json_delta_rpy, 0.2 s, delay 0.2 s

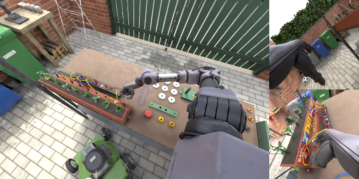R 384 -303 119, -12 83 -54, 94 -9 -33, 5, tips 15 32 108, 22 61 110, 5 44 74, -11 40 66, -27 38 60. L 416 322 138, 55 1 -83, -82 16 -54, 96, tips 15 12 123, 26 -105 124, 5 -106 125, -16 -106 122, -40 -102 103. Base. Head -63 60. Camera 190 -59 782, 23 -44 -87, -89 -45 0

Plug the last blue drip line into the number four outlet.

{"right": {"position": {"x": 2.1, "y": -35.4, "z": -0.8}, "rotation": {"roll": -13.3, "pitch": 0.1, "yaw": 3.0}}}
